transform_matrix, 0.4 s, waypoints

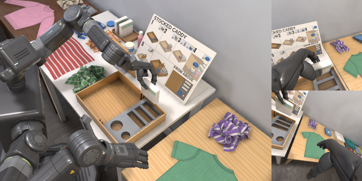R 359 -403 1076, 0 0 -100, 100 0 0, 96, tips 15 -12 123, 21 106 124, 4 106 125, -13 107 122, -28 104 102. L 570 -80 1040, 17 -44 -88, -93 -37 0, 23, tips 16 -28 124, 24 -66 125, 7 -66 125, -10 -43 56, -22 -41 51. Base. Camera 281 -717 1805, 22 62 -76, 94 -33 1
right matrix: 0.001 1.000 -0.001 0.359 1.000 -0.001 0.002 -0.403 0.002 -0.001 -1.000 1.076; gripper: 0.096; thumb: 0.015 -0.012 0.123; index: 0.021 0.106 0.124; middle: 0.004 0.106 0.125; ring: -0.013 0.107 0.122; little: -0.028 0.104 0.102
left matrix: 0.322 -0.931 0.173 0.570 -0.818 -0.365 -0.444 -0.080 0.476 0.001 -0.879 1.040; gripper: 0.023; thumb: 0.016 -0.028 0.124; index: 0.024 -0.066 0.125; middle: 0.007 -0.066 0.125; ring: -0.010 -0.043 0.056; little: -0.022 -0.041 0.051
base: 0.000 0.000 0.000

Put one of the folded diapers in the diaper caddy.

right matrix: 0.000 1.000 -0.001 0.359 1.000 0.000 0.002 -0.403 0.002 -0.001 -1.000 1.076
left matrix: 0.306 -0.938 0.166 0.578 -0.824 -0.348 -0.448 -0.101 0.478 0.000 -0.878 0.997; gripper: 0.009; thumb: 0.016 -0.039 0.122; index: 0.023 -0.060 0.123; middle: 0.006 -0.059 0.122; ring: -0.010 -0.042 0.056; little: -0.021 -0.041 0.051
